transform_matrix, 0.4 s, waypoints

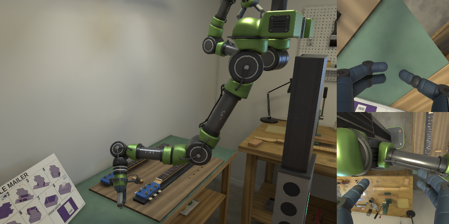R 222 -273 1747, -17 4 -98, 99 0 -17, 90, tips 0 -54 146, 12 53 147, -12 53 147. L 490 472 975, -2 3 -100, -63 77 3, 19, tips 0 19 129, 12 -17 130, -12 -18 130. Base. Camera -215 1189 1672, 53 -81 -27, -84 -55 1
right matrix: 0.004 0.985 -0.171 0.222 0.999 0.003 0.042 -0.273 0.042 -0.171 -0.984 1.747; gripper: 0.090; thumb: 0.000 -0.054 0.146; index: 0.012 0.053 0.147; middle: -0.012 0.053 0.147
left matrix: -0.772 -0.635 -0.020 0.490 -0.635 0.772 0.026 0.472 -0.001 0.033 -0.999 0.975; gripper: 0.019; thumb: 0.000 0.019 0.129; index: 0.012 -0.017 0.130; middle: -0.012 -0.018 0.130
base: 0.000 0.000 0.000

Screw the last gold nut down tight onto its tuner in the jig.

right matrix: 0.004 0.985 -0.171 0.222 0.999 0.003 0.043 -0.273 0.043 -0.171 -0.984 1.747
left matrix: -0.767 -0.641 -0.025 0.490 -0.642 0.766 0.030 0.472 0.000 0.039 -0.999 0.975; gripper: 0.010; thumb: 0.000 0.014 0.128; index: 0.012 -0.014 0.129; middle: -0.012 -0.015 0.130
